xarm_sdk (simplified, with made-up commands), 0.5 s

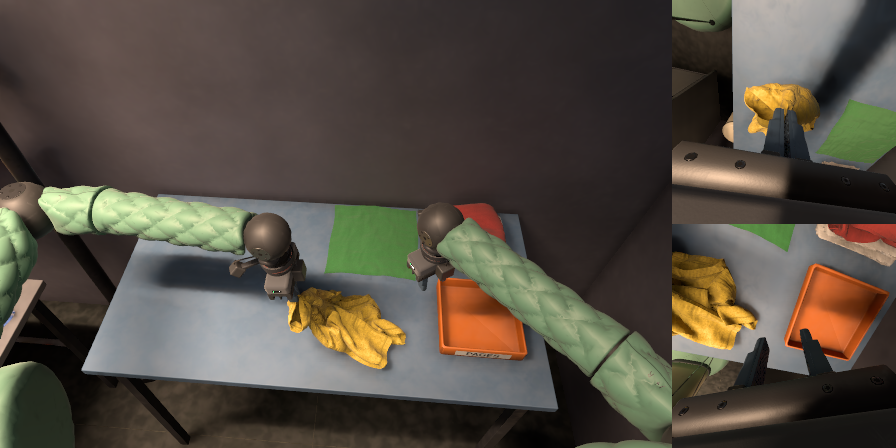R 629 -480 201, 7 -7 -99, 50 -86 10, 40. L 567 -178 202, 1 -15 -99, 100 0 1, 3. Base. Camera 44 -324 1097, 63 6 -77, 8 -100 -1
right.set_servo_cartesian([629.0, -480.1, 201.2, 174.3, -1.5, 30.4])
right.set_gripper_position(306)
left.set_servo_cartesian([567.2, -178.0, 201.8, 179.6, 8.7, 89.7])
left.set_gripper_position(24)
base.move(0.0, 0.0, 0.0)

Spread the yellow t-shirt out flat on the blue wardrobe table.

right.set_servo_cartesian([629.1, -479.8, 201.5, 174.3, -1.5, 30.4])
left.set_servo_cartesian([588.8, -153.7, 301.3, 176.6, 13.4, 89.1])
left.set_gripper_position(46)
base.move(-0.1, 0.0, 0.0)
